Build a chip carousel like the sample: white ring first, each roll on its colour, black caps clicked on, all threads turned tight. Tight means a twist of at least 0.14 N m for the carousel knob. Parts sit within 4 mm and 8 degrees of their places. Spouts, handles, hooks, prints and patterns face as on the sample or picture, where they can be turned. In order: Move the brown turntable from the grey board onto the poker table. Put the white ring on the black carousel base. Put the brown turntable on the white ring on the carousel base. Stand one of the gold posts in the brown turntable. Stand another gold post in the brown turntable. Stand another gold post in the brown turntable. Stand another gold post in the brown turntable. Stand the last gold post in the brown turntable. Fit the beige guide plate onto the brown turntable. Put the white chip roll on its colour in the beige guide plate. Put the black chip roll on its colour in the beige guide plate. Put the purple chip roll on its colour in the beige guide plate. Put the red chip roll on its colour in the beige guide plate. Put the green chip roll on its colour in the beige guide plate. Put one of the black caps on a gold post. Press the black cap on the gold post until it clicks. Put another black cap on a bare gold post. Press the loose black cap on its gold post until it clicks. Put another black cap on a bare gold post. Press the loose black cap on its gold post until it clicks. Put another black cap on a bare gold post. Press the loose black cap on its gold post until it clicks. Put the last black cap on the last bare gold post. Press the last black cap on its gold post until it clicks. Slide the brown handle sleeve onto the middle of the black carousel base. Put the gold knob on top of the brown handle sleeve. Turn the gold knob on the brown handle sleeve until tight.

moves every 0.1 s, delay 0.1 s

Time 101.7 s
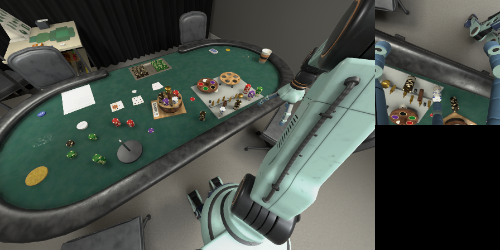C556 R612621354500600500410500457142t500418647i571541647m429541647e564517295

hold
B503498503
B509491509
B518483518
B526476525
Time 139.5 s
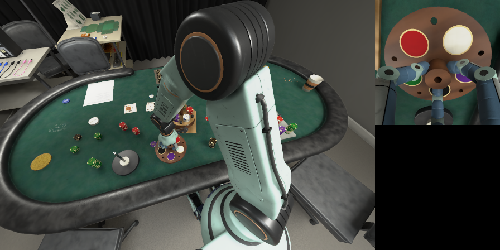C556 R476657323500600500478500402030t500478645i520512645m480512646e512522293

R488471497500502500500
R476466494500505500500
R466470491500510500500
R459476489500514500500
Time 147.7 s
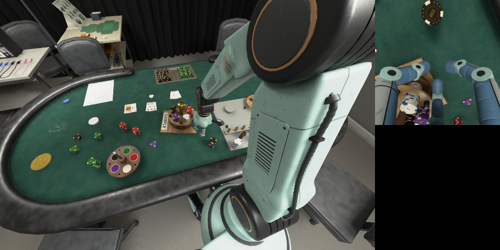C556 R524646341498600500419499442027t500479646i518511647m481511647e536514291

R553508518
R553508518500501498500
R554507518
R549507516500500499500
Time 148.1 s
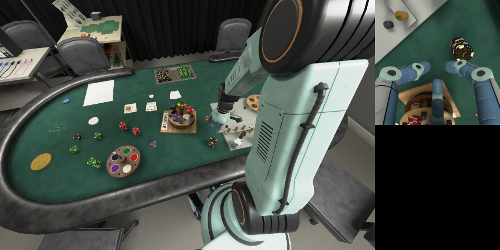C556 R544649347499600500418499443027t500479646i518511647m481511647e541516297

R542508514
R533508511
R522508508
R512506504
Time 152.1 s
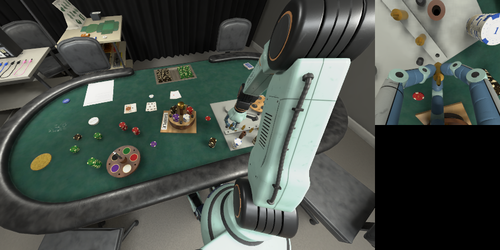C556 R565654353500600500418500443009t500489645i512506646m489506646e549522305

R476478490
R463483484
R455489481
R451495479
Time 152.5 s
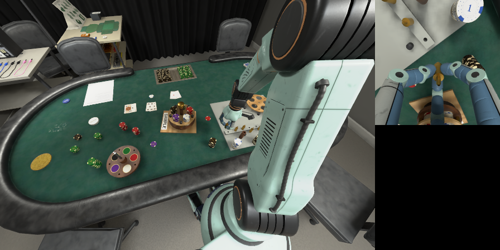C556 R551647347500600500418501443009t500489645i512506646m489506646e543516295

R451499479
R450500479
R450500479
R450500479
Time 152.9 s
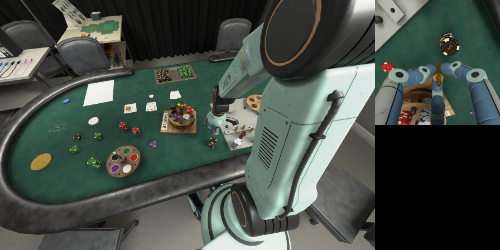C556 R530646338501600500418501442009t500489645i512506646m489506646e536513289

R450500479499501501500
R450501479
R450501479
R450500479
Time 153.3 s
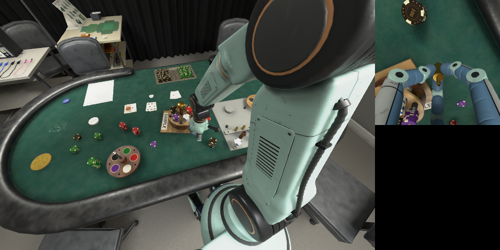C556 R508647330501600500418500443009t500489645i512506646m489506646e531513286

R450500478500500500500
R451500479
R450500479
R450501479
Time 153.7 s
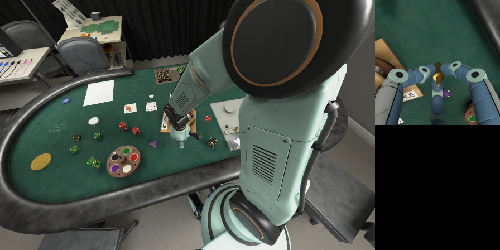C556 R487646320501600500418501443009t500489645i512506646m489506646e523514285

R449501479
R450501479
R451500479
R450500479
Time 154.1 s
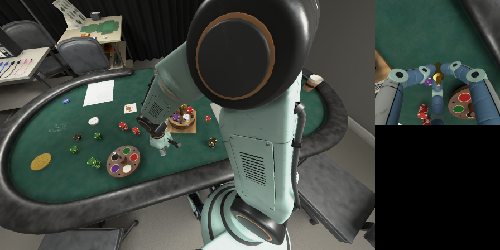C556 R465646311501600500418501443009t500489645i512506646m489506646e513518284

R450501479i471485477m528485477
R451501479
R450500479499501501500
R450500478
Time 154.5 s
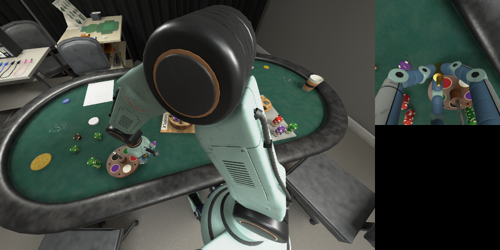C556 R444647302501600500417501444009t500489645i512507646m489506646e501523283

R451501479t500522486m529485477
R452501479i470484477
R454504480
R459507482
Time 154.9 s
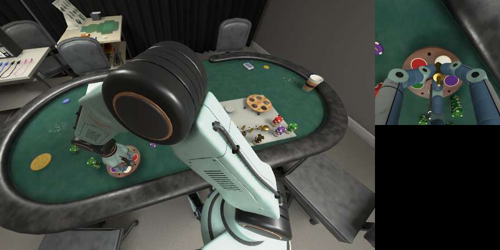C556 R423647294501600499417500444009t500489645i512507646m489506646e488531280

R467513486
R476518489
R487518494
R494514498
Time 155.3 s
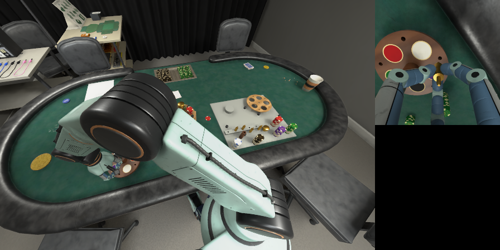C556 R412654289501600499417500444009t500489645i512507646m489506646e479539278

R498507500
hold
R501500500
hold
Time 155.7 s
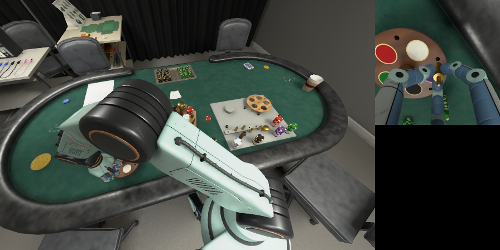C556 R411656289500600499417500444009t500489645i512507646m489506646e478541278

R500501500
R500506500
R501512500499500501500
R501513501
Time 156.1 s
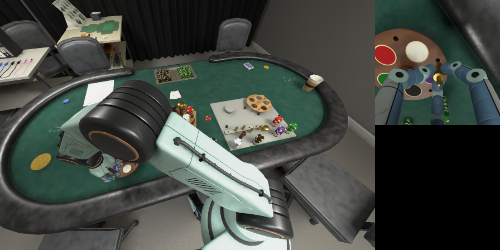C556 R411659289500600499417499444009t500489645i512507646m489506646e478542279

R500511501
R500509500
R500509500
R500510500
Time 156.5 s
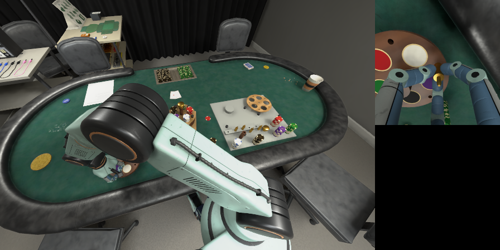C556 R411662289499600498417498444009t500489645i512507646m489507646e476544279

R500511500t501522486i469485476
hold
R501507500t501523486i468484475m529484476
Rt501523485i468483473m530483475
hold
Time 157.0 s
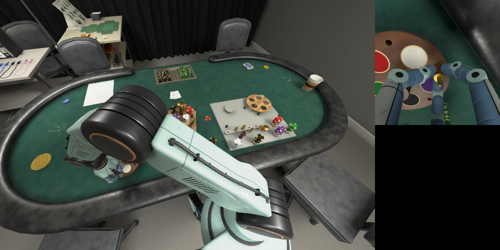C556 R411663289499600498417498444008t500490645i512507645m490507645e475544280

hold
R500503500m531483474
R500500500t501519489i474487481m525486482
R500500500t500507497i490495495m509495495
Rt500499500i501500500m499500500
Rt500497500i502501500m498501500
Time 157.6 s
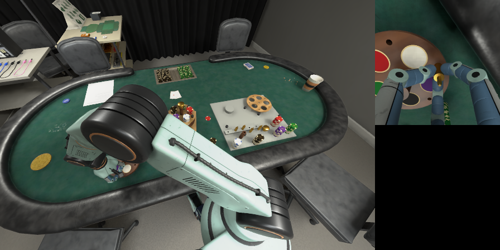C556 R411663289499600498417498444010t500489645i513507646m489507646e476544279

Rt500495500i504502500m496502500
Rt500492500i505503500m494503500
Rt500493501i505503500m494503500
Ri502502501m496502501
